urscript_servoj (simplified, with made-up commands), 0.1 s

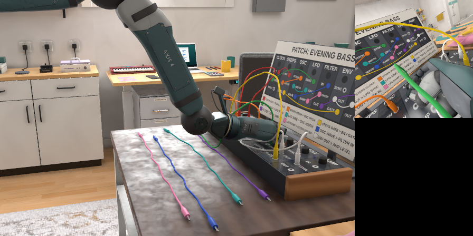R joints 25 74 80 -47 76, 756 -283 888, 90 23 -37, 24 -97 0, 0, tips 19 37 107, 19 55 109, 7 45 62. Torso joints 705. Camera -10 -821 1188, 61 75 -28, 78 -63 -1
servoj([0.4351, 1.2938, 1.3941, -0.8229, 1.3346])
rq_move(255)
set_thumb([0.019, 0.037, 0.107])
set_index([0.019, 0.055, 0.109])
set_middle([0.007, 0.045, 0.062])
set_torso([0.705])

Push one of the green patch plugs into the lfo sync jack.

servoj([0.4343, 1.3164, 1.3766, -0.8195, 1.3364])
set_thumb([0.021, 0.059, 0.092])
set_index([0.024, 0.033, 0.092])
